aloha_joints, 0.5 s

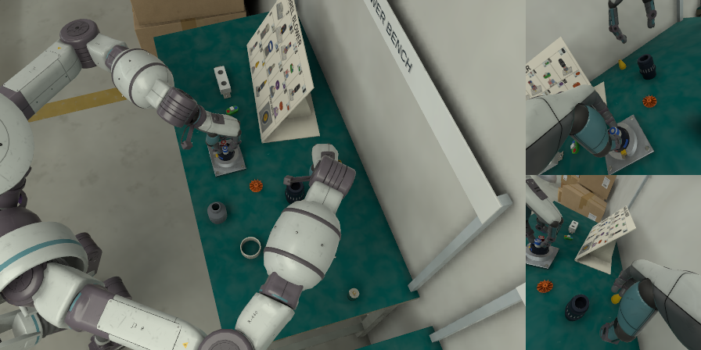R joints -41 115 84 90 107 -60 -20, 813 -380 157, 0 -1 -100, 73 68 -1, 73, tips 21 11 153, 30 104 155, 5 105 155. L joints 118 27 -78 114 55 -84 62, 693 -99 80, -3 2 -100, -92 39 4, 5, tips 21 -39 153, 24 -72 154, 9 -55 79. Torso joints 282. Base. Camera 330 -762 1340, 28 36 -89, 78 -63 -2
[2.053, 0.464, -1.368, 1.988, 0.966, -1.463, 1.085, 0.04, 0.021, -0.039, 0.153, 0.024, -0.072, 0.154, 0.009, -0.055, 0.079, -0.720, 2.012, 1.461, 1.574, 1.869, -1.051, -0.354, 0.61, 0.021, 0.011, 0.153, 0.030, 0.104, 0.155, 0.005, 0.105, 0.155, 0.282, 0.000, 0.000, 0.000]

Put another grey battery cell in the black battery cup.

[2.053, 0.464, -1.368, 1.988, 0.966, -1.463, 1.085, 0.06, 0.022, -0.037, 0.153, 0.024, -0.074, 0.155, 0.009, -0.055, 0.079, -0.720, 2.012, 1.461, 1.573, 1.869, -1.050, -0.354, 0.61, 0.021, 0.012, 0.154, 0.030, 0.105, 0.155, 0.005, 0.105, 0.155, 0.282, 0.000, 0.000, 0.000]
